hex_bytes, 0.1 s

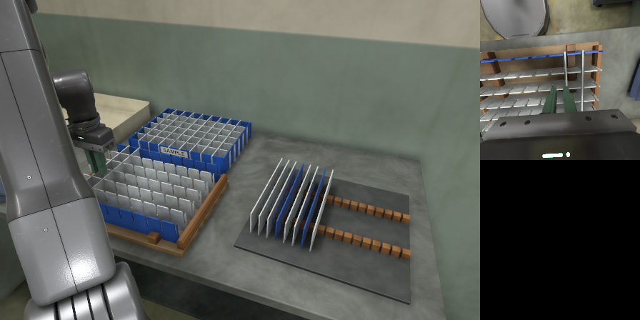R -370 495 688, 0 100 0, -94 0 34, 12. Base. Camera 630, 0 56 83, 100 0 0

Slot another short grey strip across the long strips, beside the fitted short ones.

7AA6EC7DF800800800E34800800800
